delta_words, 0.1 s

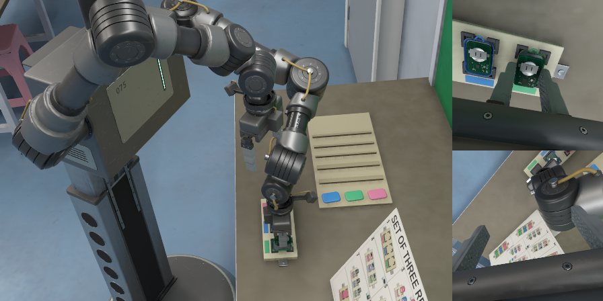R -15 928 994, 0 100 0, 52 0 85, 110. L 11 1303 1040, 0 100 0, 0 0 -100, 31. Camera 1349, -7 68 73, 99 11 0

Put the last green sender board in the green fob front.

R right 1 away 1 tipaway 0 L left 4 down 9 near 3 tipaway 0 close 2
